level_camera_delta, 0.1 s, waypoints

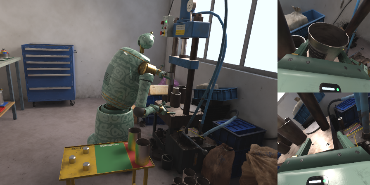R 342 633 1642, 90 17 39, 34 28 -90, 87. L 361 388 1966, 88 29 -37, -39 0 -92, 84. Base. Camera 1141, 1 28 96, 100 -5 0

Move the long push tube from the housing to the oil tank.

R510470548494487497500 L484501512500504500490 B500500500
